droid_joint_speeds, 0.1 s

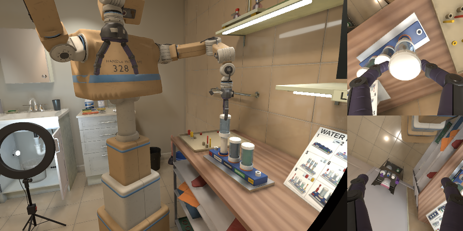R joints 134 27 -95 120 -83 42 93, 293 -187 1301, 0 0 -100, 0 100 0, 126, tips 0 -74 146, 0 74 147. L joints 102 41 -119 92 -69 8 85, 413 342 1063, 0 0 -100, -56 83 0, 48, tips 0 32 145, 0 -32 146. Torso joints 687. Base. Camera 894 -524 1286, -69 69 -22, 71 70 -2

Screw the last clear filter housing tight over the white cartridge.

[0.00, 0.00, 0.00, 0.00, 0.00, 0.00, 0.00, 0.00, 0.000, 0.000, 0.000, 0.000, 0.000, 0.000, -0.12, -0.03, -0.01, -0.08, 0.09, -0.06, -0.03, 0.74, 0.000, 0.000, 0.000, 0.000, 0.000, 0.000, 0.000, 0.000, 0.000, 0.00]
